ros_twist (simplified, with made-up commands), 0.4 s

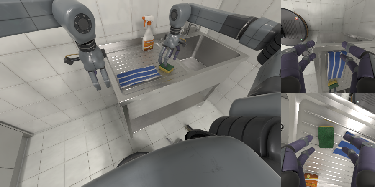R 618 -467 983, 1 0 -100, -37 93 0, 92, tips 22 -56 176, 22 56 176, -22 55 176, -22 -55 176. L 543 -7 1048, 17 0 -99, 98 -2 17, 80, tips 22 50 176, 22 -49 176, -22 -49 176, -22 49 176. Camera 119 -31 1400, 57 -26 -78, -41 -91 0

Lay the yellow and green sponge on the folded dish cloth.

right_twist: {linear: {x: 0.002, y: -0.004, z: 0.001}, angular: {x: 0.01, y: 0.02, z: -0.04}}
right_gripper: {position: 0.092}
right_thumb: {thumb_x: 0.000, thumb_y: 0.000, thumb_z: 0.000}
right_index: {index_x: 0.000, index_y: 0.000, index_z: 0.000}
right_middle: {middle_x: 0.000, middle_y: 0.000, middle_z: 0.000}
right_ring: {ring_x: 0.000, ring_y: 0.000, ring_z: 0.000}
left_twist: {linear: {x: 0.000, y: 0.000, z: 0.000}, angular: {x: 0.00, y: 0.00, z: 0.00}}
left_gripper: {position: 0.080}
left_thumb: {thumb_x: 0.000, thumb_y: 0.000, thumb_z: 0.000}
left_index: {index_x: 0.000, index_y: 0.000, index_z: 0.000}
left_middle: {middle_x: 0.000, middle_y: 0.000, middle_z: 0.000}
left_ring: {ring_x: 0.000, ring_y: 0.000, ring_z: 0.000}
